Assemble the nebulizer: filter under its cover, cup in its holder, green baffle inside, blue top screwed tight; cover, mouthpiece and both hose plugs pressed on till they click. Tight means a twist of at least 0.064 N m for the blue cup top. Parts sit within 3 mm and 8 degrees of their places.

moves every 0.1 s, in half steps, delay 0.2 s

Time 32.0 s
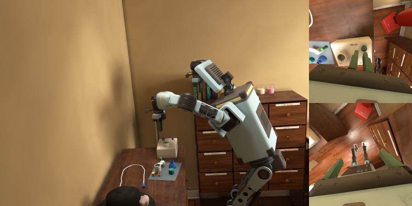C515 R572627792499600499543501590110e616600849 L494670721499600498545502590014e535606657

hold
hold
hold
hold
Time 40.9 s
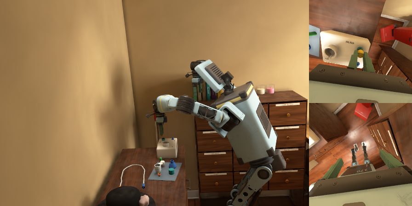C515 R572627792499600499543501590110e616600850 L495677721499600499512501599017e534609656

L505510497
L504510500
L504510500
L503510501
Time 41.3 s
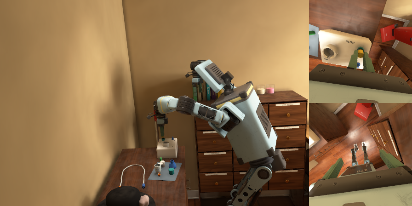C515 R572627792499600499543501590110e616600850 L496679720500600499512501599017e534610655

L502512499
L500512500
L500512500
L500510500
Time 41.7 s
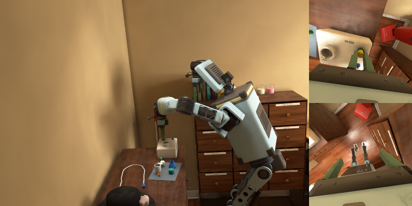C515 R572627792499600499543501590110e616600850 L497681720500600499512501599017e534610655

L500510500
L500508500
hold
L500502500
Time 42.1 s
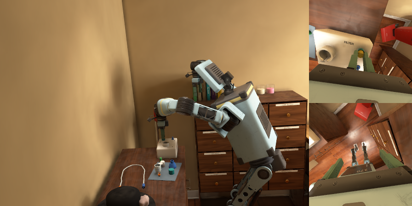C515 R572627792499600499543501590110e616600850 L497683720500600499512501599017e533611655

hold
hold
L500500500500500500515
hold
hold
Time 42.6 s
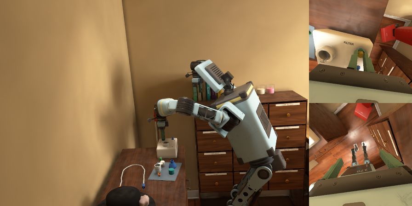C515 R572627792499600499543501590110e616600850 L497683720499600499512501599025e533611655

hold
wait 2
L500480500
L501460497
L510454482
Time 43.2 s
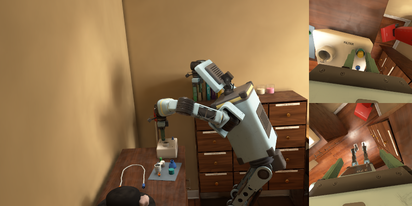C515 R572627792499600499543501590110e616600850 L497681720500600500512501599032e534611655

L521466462500500500516
L525480433
L524494411
L521498399
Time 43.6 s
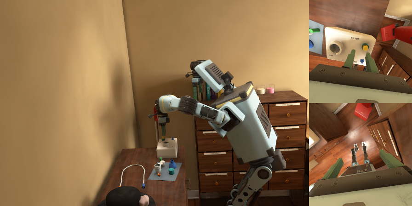C515 R572627792499600499543501590110e616600850 L501674710499600500512500599048e539609646

L521500399e541550410
L521500399499502498500e543562413
L518500398
L518500398
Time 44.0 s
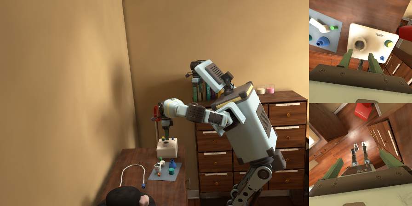C515 R572627792499600499543501590110e616600850 L505674691500600500513500599048e548620627

L517500396
L514504396
L512506399500502500500
L507508423
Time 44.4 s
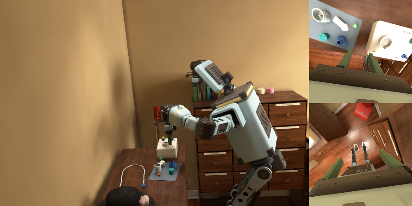C515 R572627792499600499543501590110e616600850 L509675669500600501513500599048e558639612

L503508447
L500506461e512528493
L500506465e515516491
L500506465e517506490
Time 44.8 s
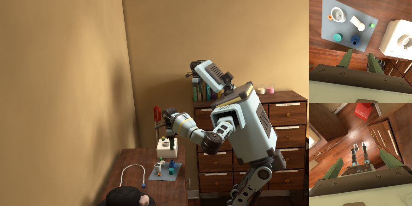C515 R572627792499600499543501590110e616600850 L510677656500600501514499599048e562654609

L495518449e523516488
L485530428500502500500e528524488
L474546422e525530492
L466554432
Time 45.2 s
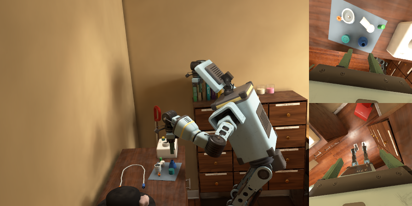C515 R572627792499600499543501590110e616601850 L509681644500600501514499599048e567657607

L469552453
L483550475
L492532491
hold
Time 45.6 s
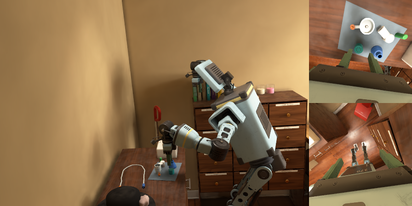C515 R572627792499600499543501590110e616600850 L503693633501600500514499599048e570661606

hold
hold
hold
L505512501
L512526500
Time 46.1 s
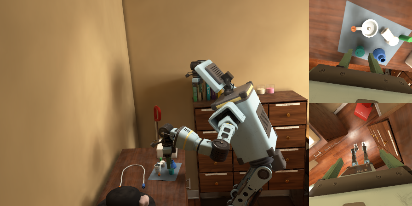C515 R572627792499600499543501590110e616600850 L503693633500600500514500599048e571662606

L512534497498500501500
L506536499
L502534499
L500526500
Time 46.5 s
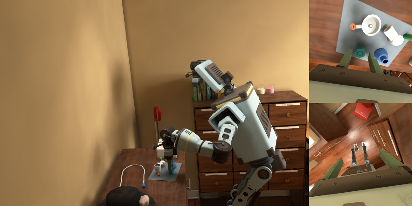C515 R572627792499600499543501590110e616600850 L505699633500600500514500599048e574665605

L500514500
hold
hold
L500500500500500500478
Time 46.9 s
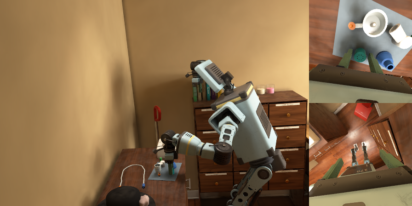C515 R572627792499600499543501590110e616600850 L505704633500600499514501599048e574666605

hold
hold
hold
hold
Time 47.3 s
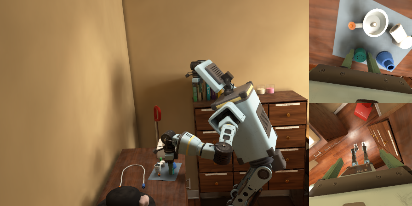C515 R572627792499600499543501590110e616600850 L505704633500600499515501599032e574666605

L500500500500500500493
L500500500500500500504
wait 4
L500478500
L500456500
L500440504
L500436512
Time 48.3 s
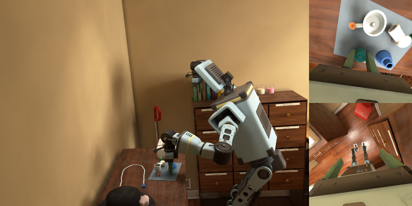C515 R572627792499600499543501590110e616600850 L505699633500600500515500599032e573666605

L495436531
L494440552
L491442575
L490446588
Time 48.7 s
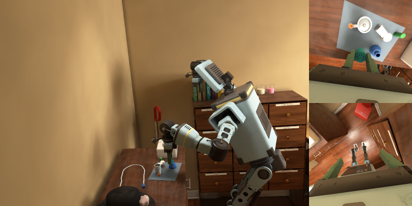C515 R572627792499600499543501590110e616600850 L504685639500600500514501599032e568659607

L489452598502498499500
L487460603
L487472606
L487480606e448432550
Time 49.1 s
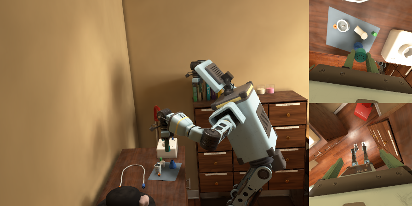C515 R572627792499600499543501590110e616600850 L502675660500600499514500599032e557642612

L487488606502498499500e449442554
L486492609e448444564
L485496611e451446569
L486500609
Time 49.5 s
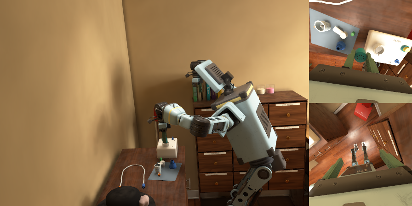C515 R572627792499600499543501590110e616600850 L499671683500600500513500599032e546628624

L486500609501498502500
L486502609
L487502606
L488504596
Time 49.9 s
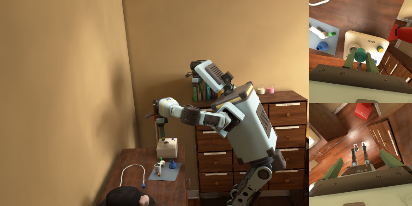C515 R572627792499600499543501590110e616600849 L496671706500600500512500599032e536618642

L490520562e475500552
L495532526
L498526504
hold
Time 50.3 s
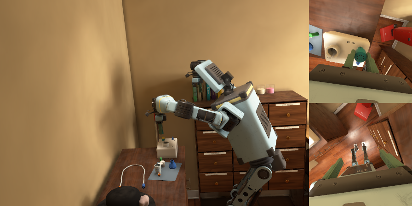C515 R572627792499600499543501590110e616600850 L494675721500600500512500599032e531617654

hold
hold
hold
hold
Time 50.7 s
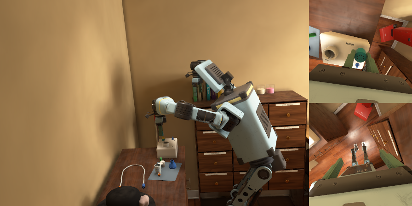C515 R572627792499600499543501590110e616600850 L494676721500600500512500599032e531617654

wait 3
L504504500
L508506498
L508508498
L508506498
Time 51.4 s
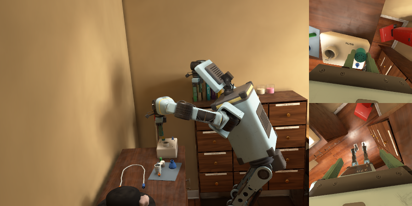C515 R572627792499600499543501590110e616600850 L494677721500600500512500599032e531617653

L508508498
L508508498
L506510499
L503510501
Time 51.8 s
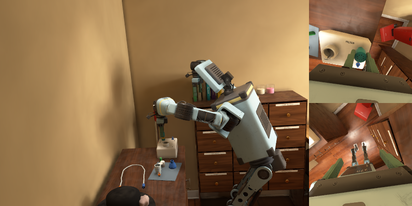C515 R572627792499600499543501590110e616600850 L496678720499600500512500599032e531618652

L500510500
L500510500
L500512500
L500512500
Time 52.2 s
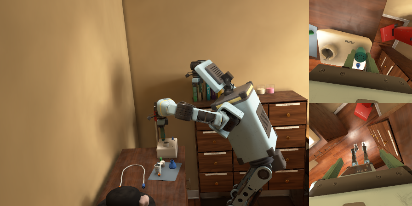C515 R572627792499600499543501590110e616600850 L496680720500600500512500599032e531618652

L500510500
L500510500
L500514500
L500512500
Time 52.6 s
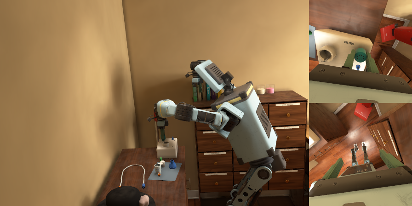C515 R572627792499600499543501590110e616600850 L496683720500600500512500599032e531619652

hold
hold
hold
L500506500
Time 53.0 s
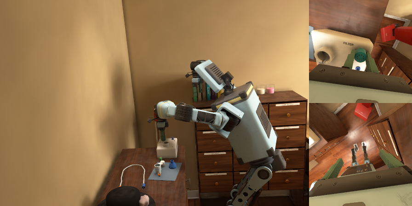C515 R572627792499600499543501590110e616600850 L496685720499600500512500599032e530620652

L500510500
L499514498
L499520498
L499524498
L499526498
L499528498
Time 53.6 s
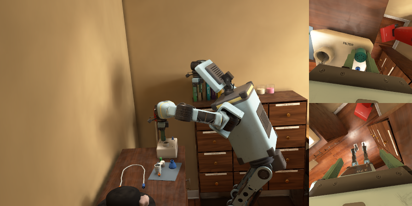C515 R572627792499600499543501590110e616600850 L497685720499600500512500599032e530620652

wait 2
L499520498
L499512498
L499506498
L499498498
hold
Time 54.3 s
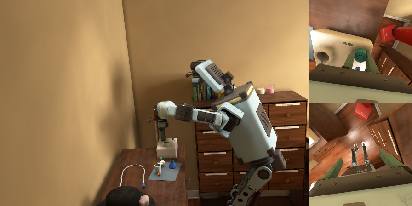C515 R572627792499600499543501590110e616600850 L497685720499600500512500599032e530620652

hold
hold
hold
L499498498501500497514
hold
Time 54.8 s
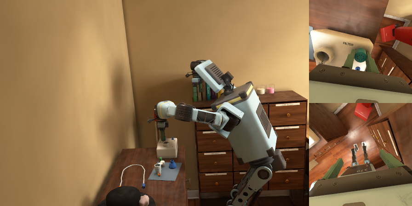C515 R572627792499600499543501590110e616600850 L497685720499600500512500599032e530620652

hold
L501500502500500500500
hold
hold
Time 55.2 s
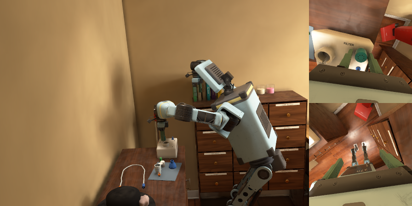C515 R572627791499600499543501590110e616600850 L496685720500600500512500599046e530620652

hold
L500480500
L499462498499500503500e505492497
L498450489499502503500
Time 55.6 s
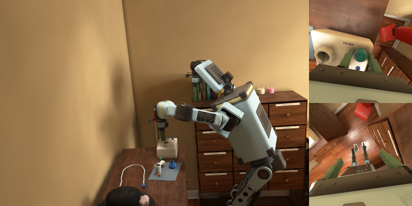C515 R572627792499600499543501590110e616600850 L497684720500600500512500599046e531619652

L498454473500508500507
L492474444500518500500
L486498415500526500500
L482512401500530500500
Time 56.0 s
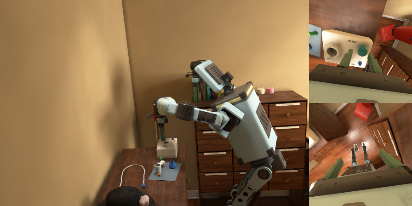C515 R572627792499600499543501590110e616600850 L496674716499600500516500599053e534618647

L483514398500532500500
L486514399499532498500
L485512397499532498500e530544442
L483514398498532501500
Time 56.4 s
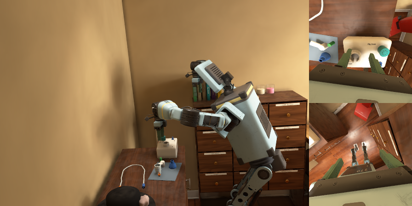C515 R572627791499600499543501590110e616600850 L493677695499600501538500593053e540625632

L483516398498532501500
L483514398500532500500
L483512398500532500500
L483514398498530501500
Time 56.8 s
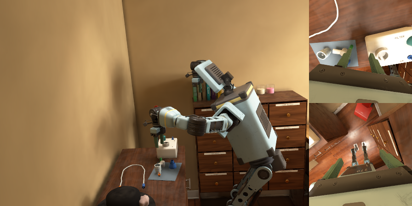C515 R572627792499600499543501590110e616600850 L489680672500600500559500581053e548635621

L483512398498530501500
L484514400498532501500
L486516410500530500500
L489522439499520498500
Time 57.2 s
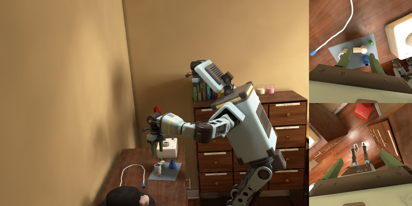C515 R572627792499600499543501590110e616600850 L486683650500600501576500565053e554642615

L493528469
L498520489498502501500
hold
hold
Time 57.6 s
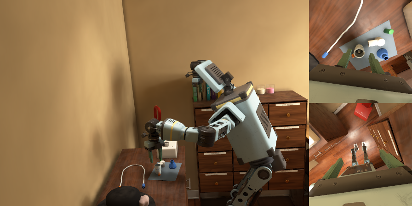C515 R572627792499600499543501590110e616600850 L484688639501600500583499556053e556644613

hold
hold
L503512493
L509526488
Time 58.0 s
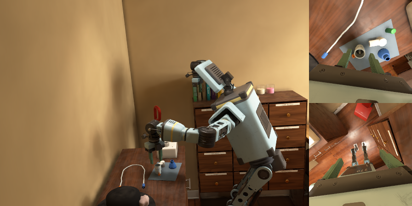C515 R572627792499600499543501590110e616600850 L485688639500600500583500556053e556644613

L507536489
L503536493
L502534499
L501528502
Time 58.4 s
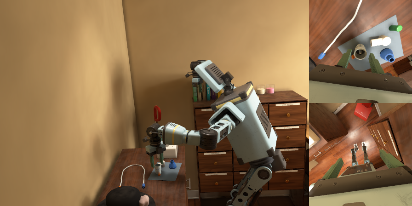C515 R572627792499600499543501590110e616600850 L486695637500600500583500556053e558647612

L500516500
hold
hold
L500500500498500501481
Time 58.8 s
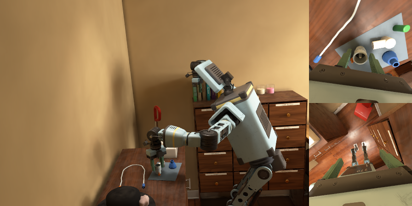C515 R572627792499600499543501590110e616600850 L486698637500600500583500556053e558648611

hold
L500500500500500500500
hold
hold
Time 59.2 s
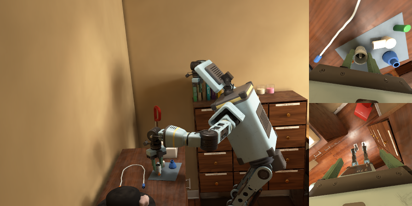C515 R572627792499600499543501590110e616600850 L486698637500600500583500556037e558648611

L500500500500500500496
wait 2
L500480500
L500460500
L500444504
L501440509500498500500
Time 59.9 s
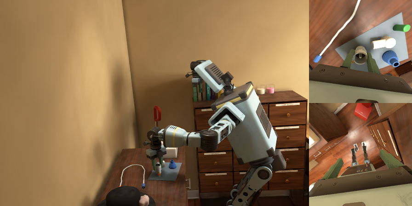C515 R572627792499600499543501590110e616600850 L486696637500600500583500556037e558647611

L504446523500486500500
L509454541499470498500
L514462566499454498500
L519466586500442500500e479478515
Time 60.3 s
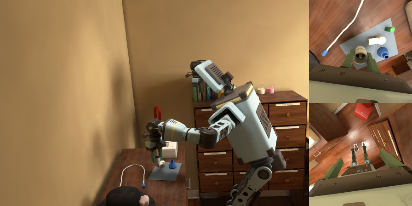C515 R572627792499600499543501590110e616600850 L487683642500600500576500565037e556643613

L520470595500438500500
L520474595502436499500
L520472595502436499500
L520472595502434499500
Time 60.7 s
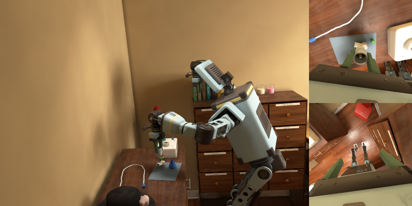C515 R572627792499600499543501590110e616600850 L490677659500600499546501589037e551637618

L520472595502434499500
L519472594502436499500
L519476589500438500500
L517484579500444500500e475470540
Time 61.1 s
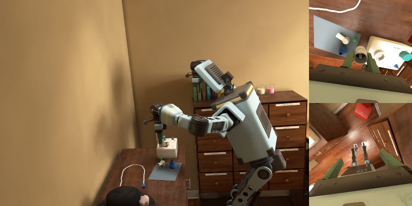C515 R572627792499600499543501590110e616600850 L495670682501600500494500600037e545627626

L509506550501464502500e482490525
L503524524503484501500
L501520506502496499500
hold
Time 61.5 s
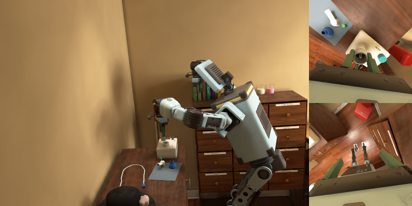C515 R572627792499600499543501590110e616600850 L497670694500600500467500594037e541623632

hold
L500500500
hold
hold
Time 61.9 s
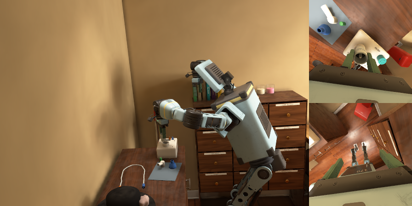C515 R572627792499600499543501590110e616600850 L497671694500600500466500594037e541624632

hold
L502502499
L504504500
L505506501
L508506502
L508506502
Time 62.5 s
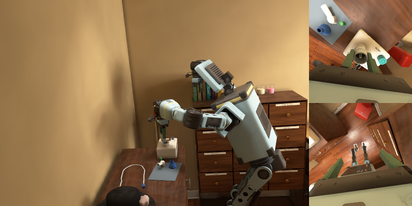C515 R572627792499600499543501590110e616600850 L498672694500600500467500594037e541624631

L508506502
L507508503
L504510502
L503510501
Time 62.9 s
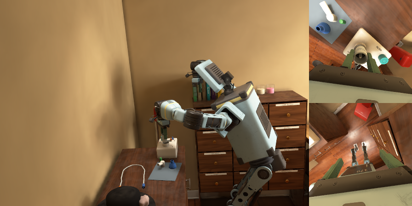C515 R572627792499600499543501590110e616600850 L499673694500600500467500594037e541625631

L502510499
L500510500
L500510500
L500510500
